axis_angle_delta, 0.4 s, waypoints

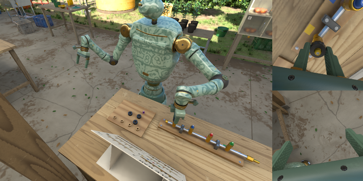R 410 -501 142, 48 0 -88, 0 -100 0, 110. L 424 401 103, 1 0 -100, 86 52 1, 30. Base. Camera 967 521 791, -59 -45 -67, -60 80 0

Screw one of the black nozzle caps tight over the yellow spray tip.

right position: -0.1 0.0 0.1
left position: -0.2 0.0 -0.1; rotation: 0.16 0.46 -0.87 0.3; gripper: 4.4
base: 0.0 0.0 0.0
